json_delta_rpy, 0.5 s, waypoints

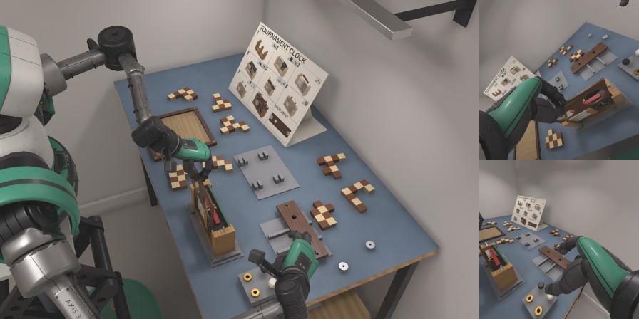R 517 -323 208, -5 62 -78, 88 40 25, 80, tips 15 -1 125, 23 94 126, 6 94 125, -10 41 66, -21 39 59. L 414 -29 222, 3 6 -100, -100 0 -3, 0, tips 15 -40 124, 24 -54 125, 7 -54 125, -10 -43 56, -22 -42 51. Base. Camera 197 -835 1096, 28 66 -70, 92 -39 0

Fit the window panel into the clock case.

{"right": {"position": {"x": 0.2, "y": 0.6, "z": 0.1}, "rotation": {"roll": -0.1, "pitch": -0.1, "yaw": 0.1}, "thumb": {"thumb_x": 0.1, "thumb_y": 0.1, "thumb_z": 0.0}, "index": {"index_x": 0.0, "index_y": 0.2, "index_z": 0.0}, "middle": {"middle_x": -0.1, "middle_y": 0.2, "middle_z": 0.0}, "ring": {"ring_x": -0.1, "ring_y": 0.0, "ring_z": -0.4}, "little": {"little_x": -0.1, "little_y": 0.0, "little_z": -0.3}}, "left": {"position": {"x": -0.2, "y": 0.4, "z": -8.4}, "rotation": {"roll": -0.1, "pitch": 0.2, "yaw": 0.0}, "thumb": {"thumb_x": 1.7, "thumb_y": -16.5, "thumb_z": -6.6}, "index": {"index_x": -1.5, "index_y": 7.5, "index_z": -3.2}, "middle": {"middle_x": -1.1, "middle_y": 7.6, "middle_z": -3.4}, "ring": {"ring_x": -0.2, "ring_y": -0.2, "ring_z": -0.1}, "little": {"little_x": 0.6, "little_y": 0.4, "little_z": 0.2}}, "base": {"forward": 0.2, "left": 0.1, "turn_left": 0.0}}
